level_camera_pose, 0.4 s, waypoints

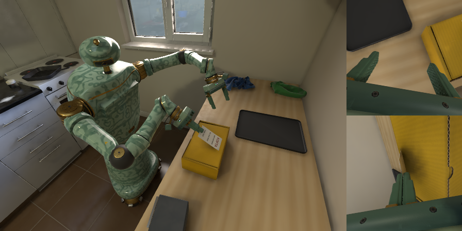R 88 532 525, 78 51 -36, -46 86 21, 0. L 221 514 713, 35 86 -36, -83 11 -54, 92. Base. Camera 670, -5 63 77, 100 7 0
R522633381578551464454586521000 L555628428535586464417511446092 B500500500

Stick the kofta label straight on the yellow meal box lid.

R519640382575556465449583524000 L555629428
